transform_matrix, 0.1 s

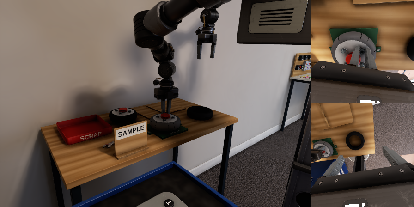R 440 -300 1170, 0 0 -100, -19 -98 0, 110. L 485 10 916, 0 0 -100, -47 -88 0, 16. Base. Camera -58 769 1255, 60 -74 -30, -78 -63 1
right matrix: 0.982 -0.188 -0.001 0.440 -0.188 -0.982 0.002 -0.300 -0.001 -0.002 -1.000 1.170; gripper: 0.110
left matrix: 0.883 -0.469 0.004 0.485 -0.469 -0.883 -0.002 0.010 0.004 0.000 -1.000 0.916; gripper: 0.016
base: 0.000 0.000 0.000

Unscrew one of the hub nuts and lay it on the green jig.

right matrix: 0.982 -0.187 -0.001 0.440 -0.187 -0.982 0.002 -0.300 -0.001 -0.002 -1.000 1.170
left matrix: 0.522 -0.853 0.002 0.484 -0.853 -0.522 -0.003 0.009 0.004 0.000 -1.000 0.916; gripper: 0.028
